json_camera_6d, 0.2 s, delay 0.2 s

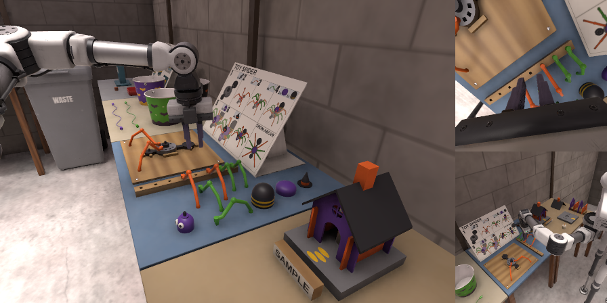R -90 -24 719, 5 86 50, 100 -8 4, 22. Base. Camera 414, 1 -89 -45
{"arm": {"position": [-0.090, -0.024, 0.719], "rotation": [-0.074, -0.498, 0.864, 0.996, -0.078, 0.040], "gripper": 0.022}, "base": [0.000, 0.000, 0.000]}

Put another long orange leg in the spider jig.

{"arm": {"position": [-0.045, 0.000, 0.704], "rotation": [-0.438, -0.399, 0.805, 0.899, -0.185, 0.397], "gripper": 0.022}, "base": [0.000, 0.000, 0.000]}
